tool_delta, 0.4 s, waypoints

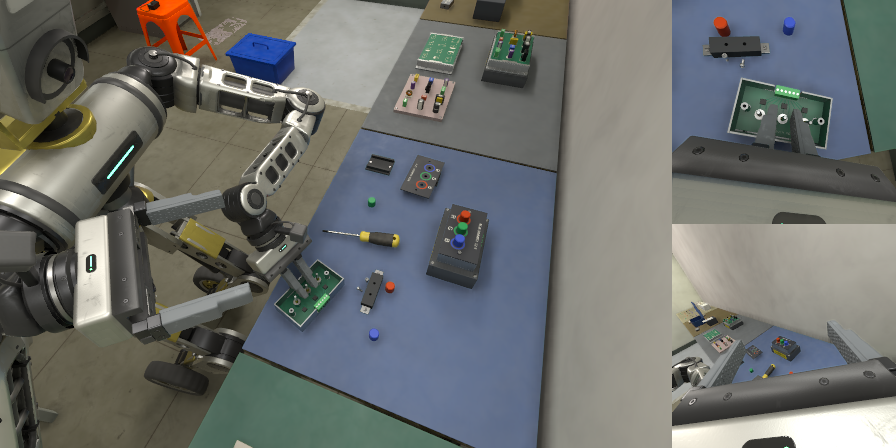R -124 294 190, 92 11 38, 39 -1 -92, 110. L -86 643 311, 45 81 -38, -65 0 -76, 18. Base. Camera 1382, -4 81 58, 100 4 0

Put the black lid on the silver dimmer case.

L529475463507499491513
